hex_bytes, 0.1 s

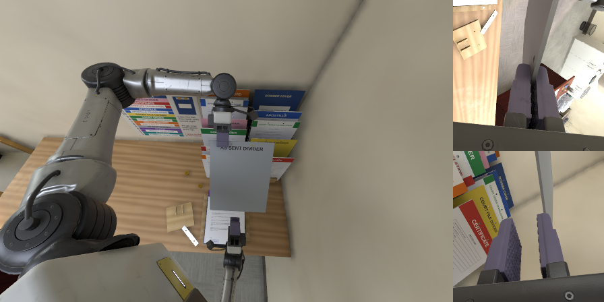R 35 681 32, 4 -61 79, -3 -79 -61, 20. L -13 437 263, -4 71 -70, -3 -70 -71, 3. Base. Head 42 62. Camera 951, 0 88 47, 100 0 0

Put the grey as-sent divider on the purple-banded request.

7EC82D87079B8047FBCAA800800800800800800FFF800800800800800
